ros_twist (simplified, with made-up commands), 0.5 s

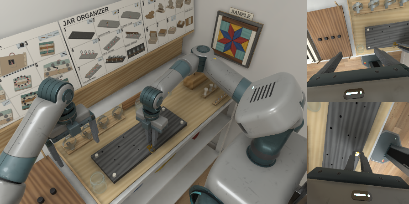R 462 -17 71, 0 0 -100, -99 -16 0, 20. L 516 276 238, 0 0 -100, 0 -100 0, 128. Base. Camera 13 413 887, 52 -51 -68, -70 -71 0

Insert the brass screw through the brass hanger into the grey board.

right_twist: {linear: {x: 0.000, y: -0.001, z: -0.038}, angular: {x: 0.00, y: 0.00, z: 0.00}}
right_gripper: {position: 0.020}
left_twist: {linear: {x: 0.000, y: 0.000, z: 0.000}, angular: {x: 0.00, y: 0.00, z: 0.00}}
left_gripper: {position: 0.128}
cmd_vel: {linear: {x: 0.000, y: 0.000}, angular: {z: 0.000}}
